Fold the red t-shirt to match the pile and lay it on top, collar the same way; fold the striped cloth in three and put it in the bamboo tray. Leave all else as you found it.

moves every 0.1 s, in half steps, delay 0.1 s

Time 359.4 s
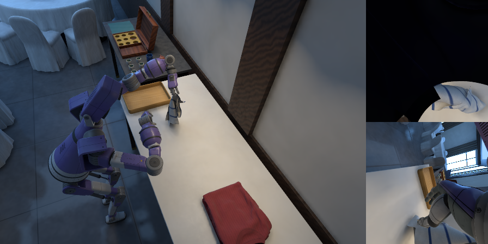C548 R462811527547579539436500577047t515516625i521578625m504577625r487578621e478783422 L499773559525597500499500600000t514459625i522448626m509447626r487453621e429749555

hold
hold
hold
hold
hold
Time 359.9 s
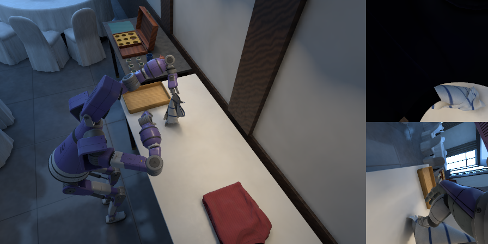C548 R462811527547579539436500577047t515516625i521578625m504577625r487578621e478783422 L499773559525597500499500600000t514459625i522448626m509447626r487453621e429749555

R500500503
hold
R500500500
hold
hold
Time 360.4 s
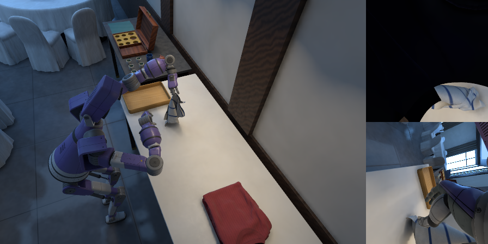C548 R462811528547579539436500577047t515516625i521578625m504577625r487578621e478783422 L499773559525597500499500600000t514459625i522448626m509447626r487453621e429749555

hold
hold
hold
hold
hold
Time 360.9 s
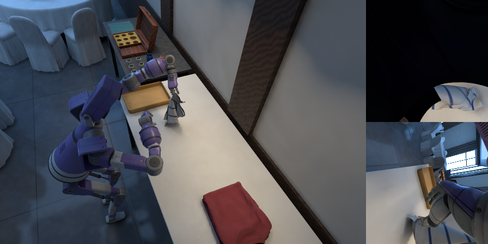C548 R462811528547579539436500577047t515516625i521578625m504577625r487578621e478783422 L499773559525597500499500600000t514459625i522448626m509447626r487453621e429749555

hold
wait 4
R501500493500496500500t500502500i500499500m500499500r500499500 L499500499500504497500e490510524
R500500486501492499500t501509499i500495500m500497500 L496500496500508494500
R499500482504492499500t500504500i500498500m500499500 L493498496499510493500
R500500480504492499500t500499500 L494496494499510493500
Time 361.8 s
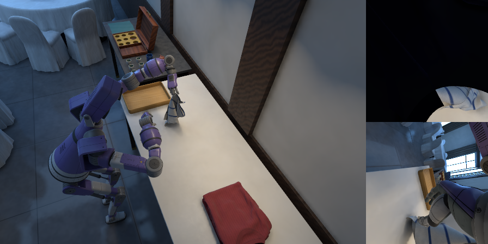C548 R462811525546578543432500574039t515521624i521575625m504576625r487577621e477783418 L499773559529596499504500600000t514459625i522449626m509447626r487453621e426751561

R503500477503492497500 L494498491499510493500
R503502477503490497500t500497500 L493500493500512492500
R501502479501490499500 L492498494500512492500
R501500479503490497500e493494470 L493498493499512493500
R503502477503488497500e492494469 L492498491500514492500
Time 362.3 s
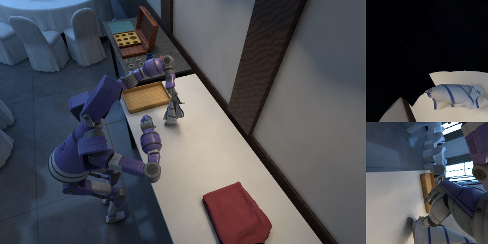C548 R463811519544575550425500566044t515517624i521576625m504576625r487577621e475783410 L497772556536593495516500599000t514459625i522449626m509447626r487453621e423754567

R504502476503488497500 L492498491499514490500
R504502476504488499500 L492498491499514490500
R504502476503486497500 L490500490499514490500
R507502479503486497500 L492500489500514492500
R507502482504488496500 L492500491500516492500
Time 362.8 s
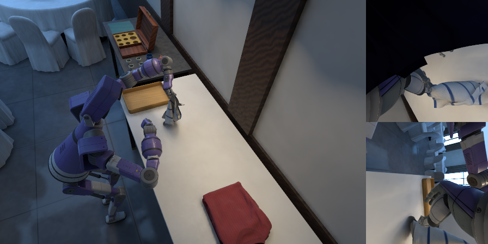C548 R464812513539572557418500557044t515517624i521576625m504576625r487577621e472783402 L495772554543590490528498596000t514458625i522449626m509447626r487453621e421757571

R509502480506488497500 L492498489500516489500
R510502482504486499500 L490498490500516489500
R511502483503486497500 L490500490497516492500
R513502484504486496500 L490500487496518493500
R514502486506486497500 L490500487497518494500
